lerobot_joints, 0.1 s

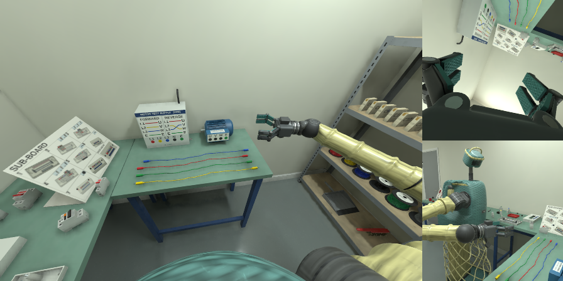R joints 141 101 41 117 -18 -44 95, 614 -408 307, 46 89 -7, -89 45 -11, 112. Torso joints 674. Base. Camera 132 -27 674, 75 -23 -62, -30 -96 0
{"j1.pos": 140.5, "j2.pos": 100.7, "j3.pos": 41.3, "j4.pos": 116.9, "j5.pos": -17.7, "j6.pos": -43.8, "j7.pos": 95.2, "grip.pos": 100, "t1.pos": 673.8, "forward.pos": 0.0, "left.pos": 0.0, "turn_left.pos": 0.0}

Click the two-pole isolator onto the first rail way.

{"j1.pos": 140.6, "j2.pos": 100.6, "j3.pos": 41.1, "j4.pos": 116.9, "j5.pos": -17.6, "j6.pos": -43.6, "j7.pos": 95.1, "grip.pos": 100, "t1.pos": 673.8, "forward.pos": 0.0, "left.pos": 0.0, "turn_left.pos": 3.6}
